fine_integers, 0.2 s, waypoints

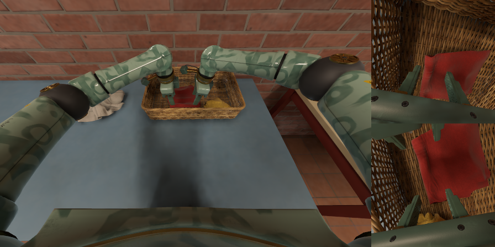R 601 -46 72, 12 21 -97, 99 2 13, 50. L 599 63 73, 12 -10 -99, 99 1 12, 50. Base. Head 0 56. Camera 164 0 498, 56 0 -83, 0 -100 0
60137,-4631,7162,-21339,-21984,-3602,4993,59887,6343,7302,21083,21090,252,4978,0,0,0,14,9775

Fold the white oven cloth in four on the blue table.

59359,-4987,9331,-21320,-21984,-3587,4993,59116,6708,9418,21086,21097,253,4978,0,1,0,17,9773
